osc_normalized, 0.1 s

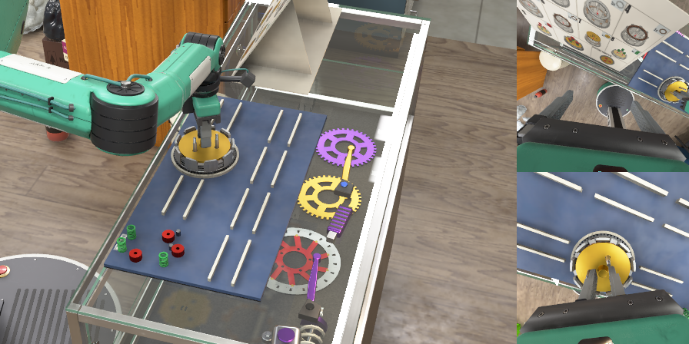R 531 -88 62, 0 0 -100, 26 -97 0, 23. L 560 290 304, 0 0 -100, 0 -100 0, 110. Base. Camera 625 -1501 1170, 1 76 -65, 100 0 2

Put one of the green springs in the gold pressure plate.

[0.000, -0.003, 0.041, 0.000, 0.000, 0.000, 0.59, 0.000, 0.000, 0.000, 0.000, 0.000, 0.000, -1.00, 0.000, 0.000, 0.000]
